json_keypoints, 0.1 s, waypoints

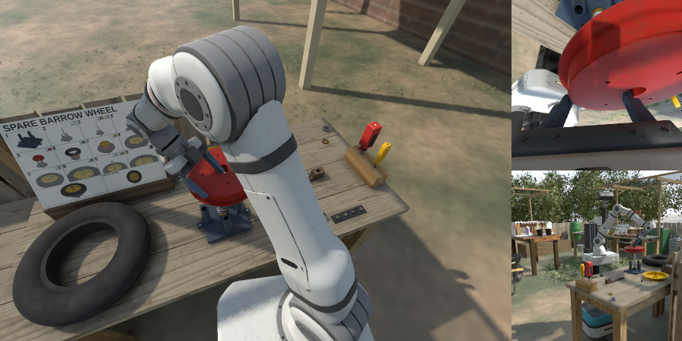R 402 213 264, -29 -57 -77, 85 -52 6, 81. Base. Head -7 49. Camera 1 140 757, 65 -8 -75, -13 -99 0
{"arm": {"points": [437.0, 281.8, 356.1, 358.5, 239.6, 261.1, 444.7, 187.1, 267.1]}, "base": [0.0, 0.0, 0.000], "head": [-0.129, 0.854]}

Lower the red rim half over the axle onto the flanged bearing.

{"arm": {"points": [418.9, 303.8, 341.0, 344.7, 259.8, 245.9, 421.8, 211.6, 251.7]}, "base": [-0.3, -0.1, 0.001]}
